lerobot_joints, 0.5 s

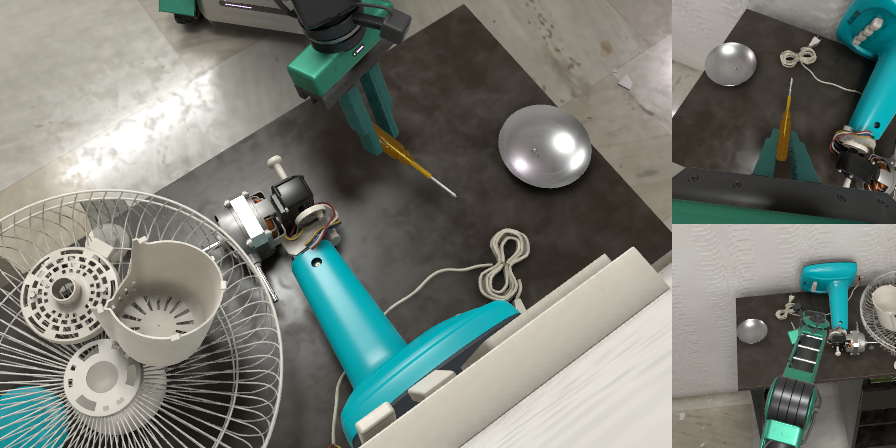R joints -20 46 8 74 -9 39 -27, 973 347 60, 21 35 -91, 86 -52 0, 20. Camera 1404 372 901, -34 -6 -94, -17 98 0
{"j1.pos": -19.9, "j2.pos": 45.9, "j3.pos": 7.8, "j4.pos": 74.0, "j5.pos": -9.4, "j6.pos": 39.2, "j7.pos": -27.4, "grip.pos": 15}

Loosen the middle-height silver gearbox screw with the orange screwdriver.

{"j1.pos": -14.0, "j2.pos": 31.5, "j3.pos": 6.6, "j4.pos": 96.4, "j5.pos": -9.2, "j6.pos": 31.2, "j7.pos": -24.5, "grip.pos": 0}
